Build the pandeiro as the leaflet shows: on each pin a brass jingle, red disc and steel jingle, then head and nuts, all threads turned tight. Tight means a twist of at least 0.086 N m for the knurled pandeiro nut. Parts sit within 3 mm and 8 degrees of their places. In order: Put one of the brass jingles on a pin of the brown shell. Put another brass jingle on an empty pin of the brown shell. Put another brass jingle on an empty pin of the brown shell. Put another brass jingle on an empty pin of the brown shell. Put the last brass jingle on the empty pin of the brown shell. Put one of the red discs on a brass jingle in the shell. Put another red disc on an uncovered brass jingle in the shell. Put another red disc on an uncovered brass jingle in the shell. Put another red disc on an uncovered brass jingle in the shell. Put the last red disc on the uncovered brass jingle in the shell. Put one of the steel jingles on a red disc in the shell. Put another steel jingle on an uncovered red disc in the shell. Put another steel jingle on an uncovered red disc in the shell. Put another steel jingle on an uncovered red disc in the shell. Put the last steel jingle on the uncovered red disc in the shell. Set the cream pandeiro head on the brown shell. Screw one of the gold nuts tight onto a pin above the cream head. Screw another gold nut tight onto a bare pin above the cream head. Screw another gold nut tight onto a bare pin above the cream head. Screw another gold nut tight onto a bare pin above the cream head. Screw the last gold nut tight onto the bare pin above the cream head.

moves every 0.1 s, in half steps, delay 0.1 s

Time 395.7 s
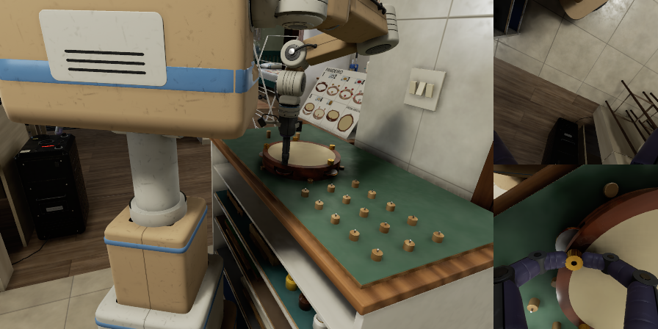C523 R528588454500600501510499600012t500484630i500513631e573495436 L380571470500600500438500421126t500601626i500399629e333479463

R501500496500388500500t500495500i500507500
R501498498502384499500t500498500i500506499e494488508
R501498498502382499500t500501500i500503499
R498498499500384500500
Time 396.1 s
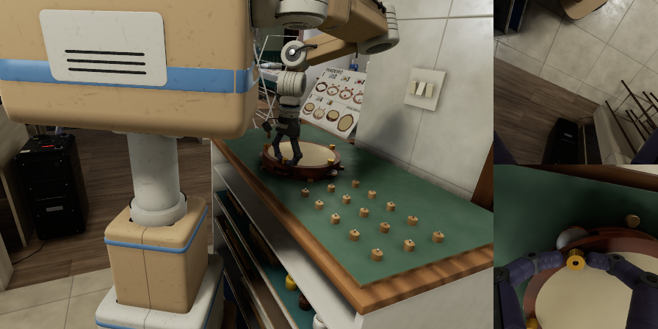C523 R529588454500600500435500576024t500479630i500520631e573493437 L380571470500600500438500421126t500601626i500399629e333479463

R499498498500382500500i500499500
R499498498500382500500
R501498498500382500500e497490505
R499496498500384500500
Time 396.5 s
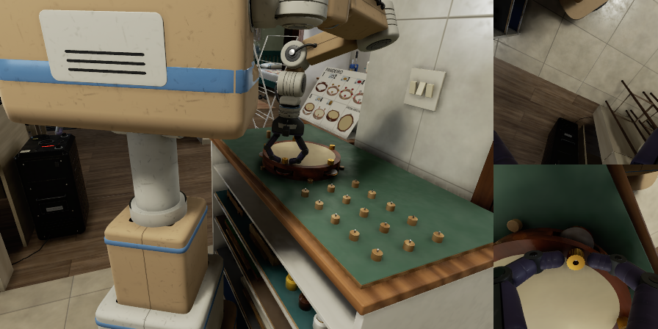C523 R529588453500600500400500503022t500480630i500519631e572492437 L380571470500600500438500421126t500601626i500399629e333479463

R499496498500384500500
R499498498500384500500e496486507
R499498498500384500500
R501498498500382500500
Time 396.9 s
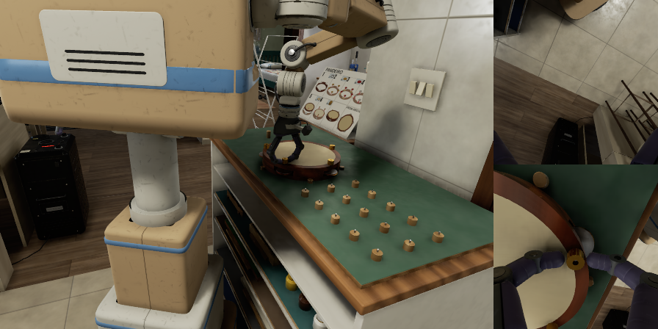C523 R528588454500600500422500437022t500480630i500519631e571490438 L380571470500600500438500421126t500601626i500399629e333479463

R501498498500382500500
R501498498502382501500
R499498498501380502500e495488506
R499498498500382500500
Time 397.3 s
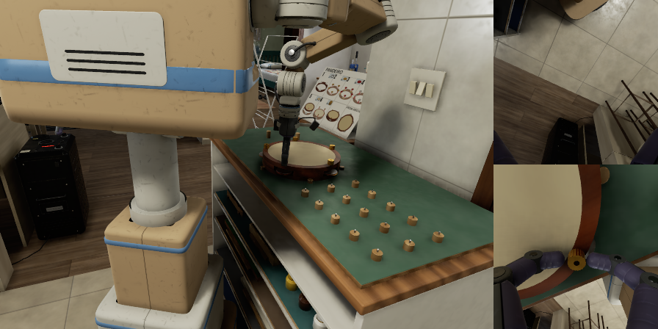C523 R529588454500600500493500400022t500480630i500519631e571489439 L380571470500600500438500421126t500601626i500399629e333479463

R500496500502382499500
R499496498502382499500
R501498496500382500500e494484508
R501498498500384500500
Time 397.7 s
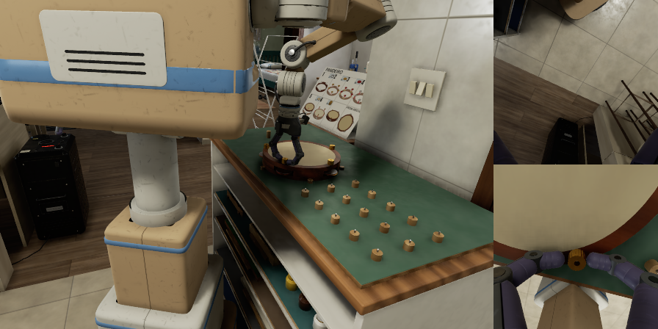C523 R528588454500600500569500428022t500480630i500519631e570486440 L380571470500600500438500421126t500601626i500399629e333479463

R499498498500384500500e500504500
R501498498500384500500
R501498498500384500500
R501496498500384500500
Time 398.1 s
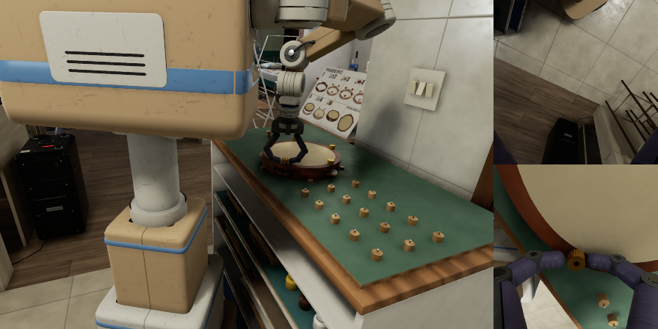C523 R529588454500600500600500502022t500480630i500519631e570486440 L380571470500600500438500421126t500601626i500399629e333479463

R499498498500382500500
R499498498501390502500
R499498498501428502500
R501498498500472500500
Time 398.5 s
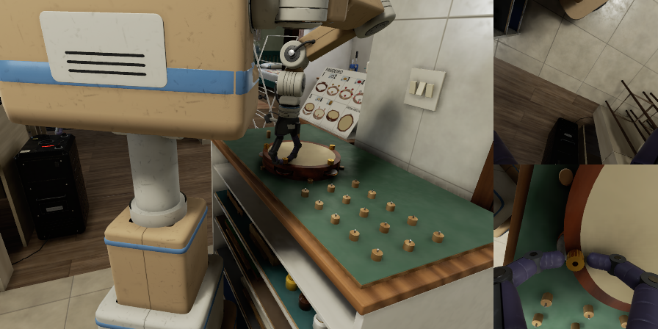C523 R529588454500600500562500579022t500480630i500519631e569484441 L380571470500600500438500421126t500601626i500399629e333479463

hold
hold
R499496496500502500500t500504500i500495500
R501494496500506500500e499492502
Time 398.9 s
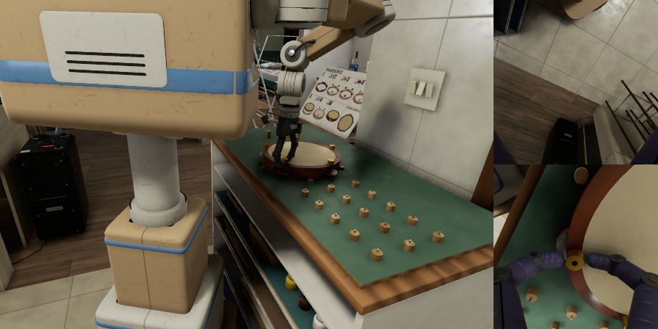C523 R529588453500600500558500582020t500481630i500518631e569484441 L380571470500600500438500421126t500601626i500399629e333479463

R501494496500510500500t500504500i500495500
R501496498500518500500t500498500i500499500
R501498498500554500500t500505496i500489494
R501498498500590500500t500512492i500480487
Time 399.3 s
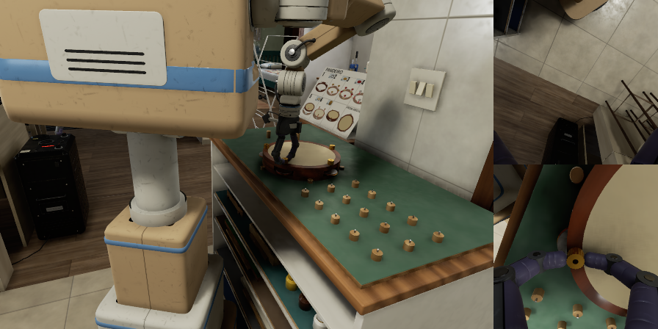C523 R529587453500600500566500575016t500483630i500515631e569483441 L380571470500600500438500421126t500601626i500399629e333479463

R499498498502612499500t500517489i500474481
R499498498502616499500i500476482
R499498498500616500500t500518489i500474481e502504499
R499496498500614500500
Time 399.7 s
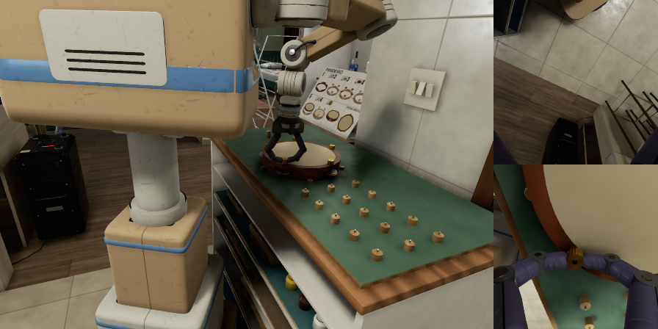C523 R529588453500600500600500497012t500485629i500513630e570486440 L380571470500600500438500421126t500601626i500399629e333479463

R499496498500614500500
R501498498500618500500
R501498498500618500500
R501498498500616500500
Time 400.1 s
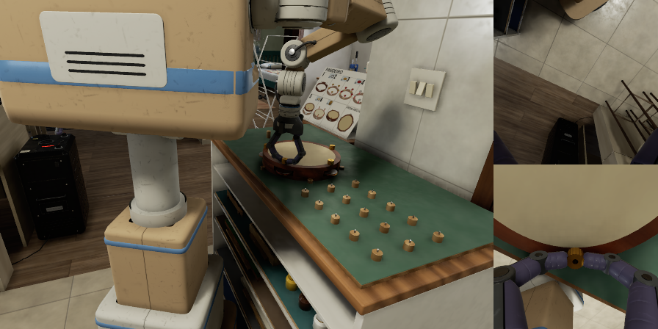C523 R529587453500600500574500433011t500485629i500513630e571487439 L380571470500600500438500421126t500601626i500399629e333479463

R502498499500618500500e501506498
R501498498500618500500
R501498498500616500500
R501498498500616500500
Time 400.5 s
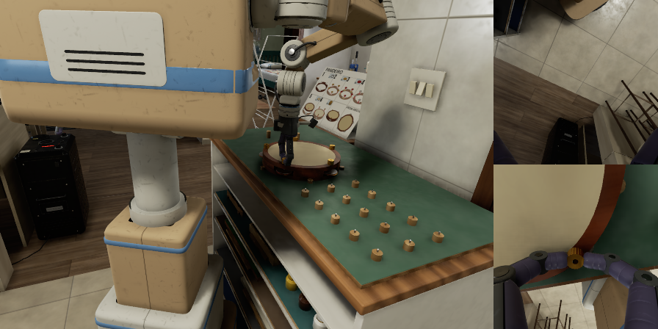C523 R528587453500600500501500400011t500485629i500514630e571489438 L380571470500600500438500421126t500601626i500399629e333479463

R503498497500616500500
R503498497500618500500e501504498
R503498497500616500500
R501498498500616500500
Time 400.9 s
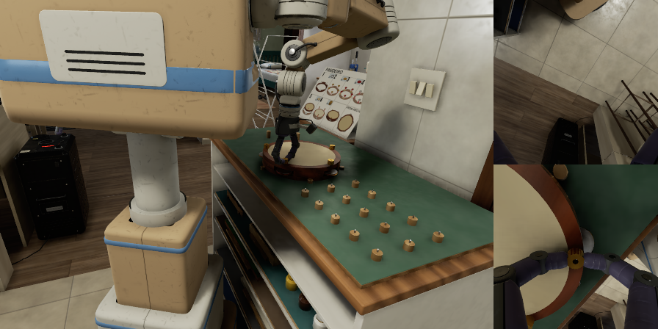C523 R528587453500600500428500430011t500486629i500514630e572491437 L380571470500600500438500421126t500601626i500399629e333479463

R501498498500618500500
R501498498500616500500
R501498498500618500500e500502500
R501498498500618500500
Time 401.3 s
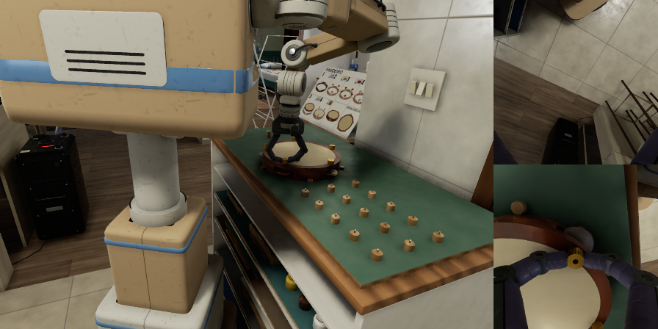C523 R529588453500600500401499515011t500486629i500514630e573493436 L380571470500600500438500421126t500601626i500399629e333479463

R501498498500616500500
R501498498500616500500
R501498498500618500500
R501498498500614500500e499496502
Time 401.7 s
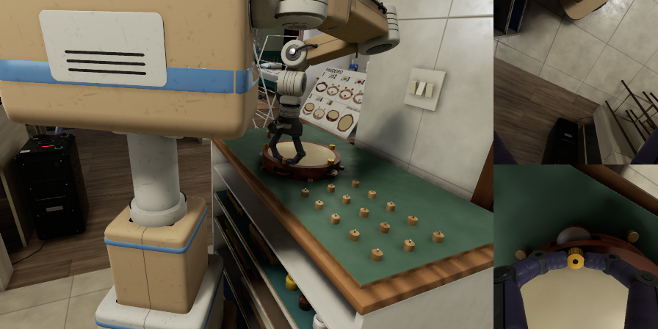C523 R529588453500600500436500577011t500486629i500514630e573495436 L380571470500600500438500421126t500601626i500399629e333479463

R501498498500616500500e496486507
R501498498500610500500
R499496498500570500500
hold
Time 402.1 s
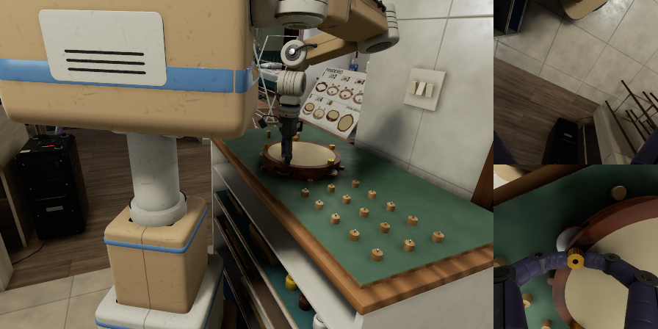C523 R529588453500600500508500600011t500485629i500514630e573494436 L380571470500600500438500421126t500601626i500399629e333479463

hold
hold
R501498498500498500500t500513492i500478485
R501498498500488500500t500505498i500492496
R501498498500452500500t500499500i500501500
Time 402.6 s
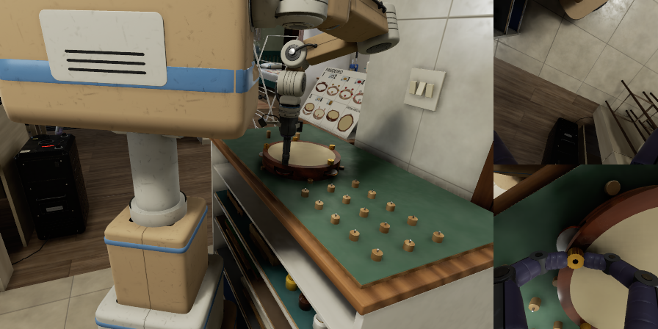C523 R529588453500600500512500599011t500485629i500514630e573494436 L380571470500600500438500421126t500601626i500399629e333479463

R501498498500410500500t500497500i500503500
R501498498500386500500t500495500i500504500
R499498498500384500500i500503500e494488508
R499498496500382500500t500498500i500502500
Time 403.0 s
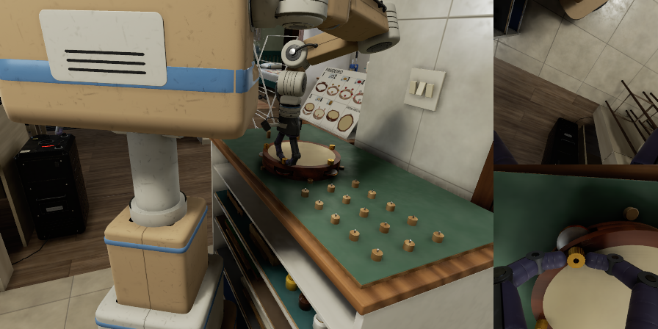C523 R529588453500600500444500583020t500481630i500518631e573493436 L380571470500600500438500421126t500601626i500399629e333479463

R499496498500382500500i500502500
R499496498500382500500i500501500
R499496498500380500500e494486508
R499498498500382500500
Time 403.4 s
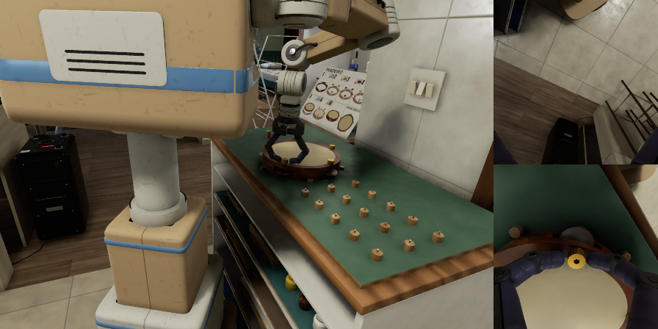C523 R529587453500600500401500514022t500480630i500519631e572491437 L380571470500600500438500421126t500601626i500399629e333479463

R501498498500382500500
R501498498500384500500
R501498498502382499500
R499498498502380499500e492488509
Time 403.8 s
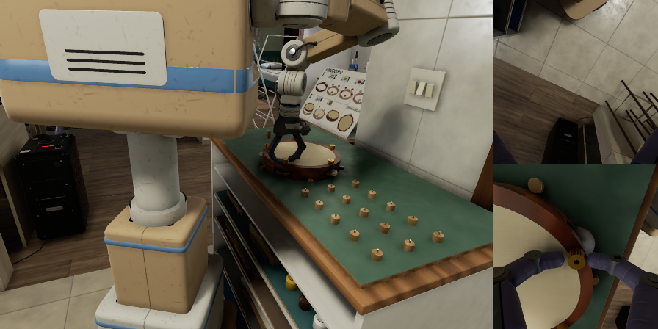C523 R529587453500600500416500446022t500480630i500519631e572490438 L380571470500600500438500421126t500601626i500399629e333479463

R499498498500380500500
R499496498500384500500
R499498498500384500500
R499498498502382499500
